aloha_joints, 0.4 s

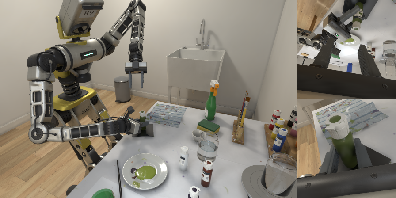R joints 13 28 -28 99 -91 52 -64, 438 -35 49, 25 90 -34, 96 -27 0, 29. L joints 143 23 -143 130 -80 9 -153, 374 20 216, 26 -55 -79, 90 44 -1, 46. Torso joints 358. Camera 804 -710 556, -40 80 -44, 90 44 -2
[2.503, 0.406, -2.504, 2.271, -1.399, 0.156, -2.673, 0.42, 0.231, 0.492, -0.493, 1.719, -1.582, 0.904, -1.119, 0.26, 0.358]

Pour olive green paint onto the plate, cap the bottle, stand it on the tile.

[2.503, 0.407, -2.503, 2.271, -1.398, 0.157, -2.674, 0.42, 0.231, 0.494, -0.492, 1.719, -1.579, 0.905, -1.121, 0.55, 0.358]
